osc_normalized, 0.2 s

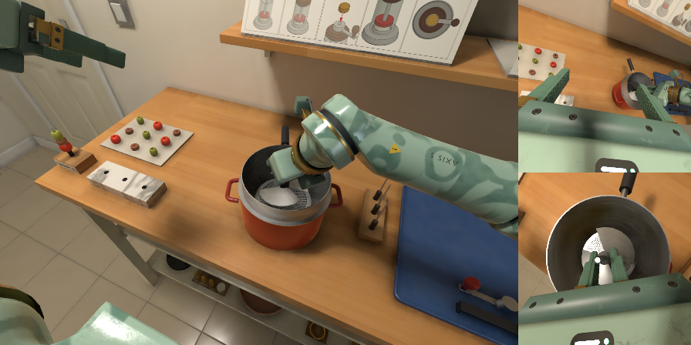R 466 118 1022, 33 37 -87, 74 -67 0, 19. L 371 403 1245, 77 -22 -60, -11 -97 21, 110. Base. Camera 133 32 1391, 63 27 -73, 40 -92 0

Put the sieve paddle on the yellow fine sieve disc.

[0.002, -0.004, -0.072, 0.000, 0.000, 0.000, 1.00, 0.000, 0.000, 0.000, 0.000, 0.000, 0.000, -1.00, 0.000, 0.000, 0.000]
